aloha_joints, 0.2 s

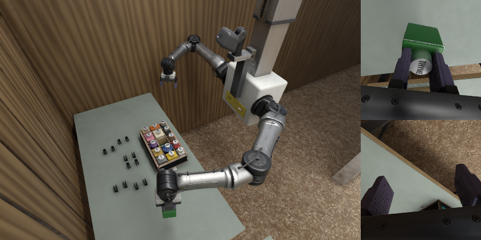R joints -34 100 33 124 97 -85 -19, 379 -419 173, 0 0 -100, -85 52 0, 94. L joints 97 42 -99 58 96 -89 -88, 659 409 176, 1 1 -100, -97 24 -1, 30. Torso joints 241. Camera 727 715 961, -26 -67 -70, -93 36 0
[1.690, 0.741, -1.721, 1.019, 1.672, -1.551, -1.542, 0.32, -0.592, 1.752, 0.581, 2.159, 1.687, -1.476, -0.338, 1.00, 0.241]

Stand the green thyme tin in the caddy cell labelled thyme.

[1.709, 0.730, -1.714, 1.166, 1.685, -1.566, -1.340, 0.00, -0.592, 1.752, 0.581, 2.159, 1.686, -1.475, -0.338, 1.00, 0.241]
